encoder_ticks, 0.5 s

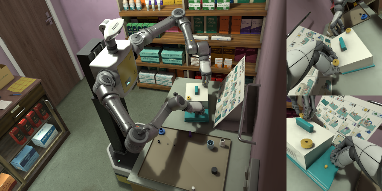R joints 57 51 -79 123 28 -50 81, 566 -26 59, -5 29 -96, 90 43 9, 0, tips 18 48 132, 25 59 135, 7 57 131, -11 47 61. L joints 76 76 -84 124 90 -37 -3, 567 203 128, 0 0 -100, -41 91 0, 28, tips 15 -29 134, 26 -73 135, 6 -73 135, -11 -43 72. Torso joints 664. Base. Camera 832 -1061 1168, -39 65 -65, 91 37 -18
2702,2631,1148,3452,2363,1482,2967,0,18,48,132,25,59,135,7,57,131,-11,47,61,2912,2915,1093,3462,3071,1629,2015,28,15,-29,134,26,-73,135,6,-73,135,-11,-43,72,664,0,0,2048

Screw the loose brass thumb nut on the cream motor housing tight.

2693,2628,1144,3446,2361,1485,2968,0,18,51,131,24,55,133,7,57,133,-11,46,61,2868,2852,1224,3331,3370,1443,1539,20,16,-34,134,26,-72,135,6,-67,135,-11,-44,71,664,0,0,2048
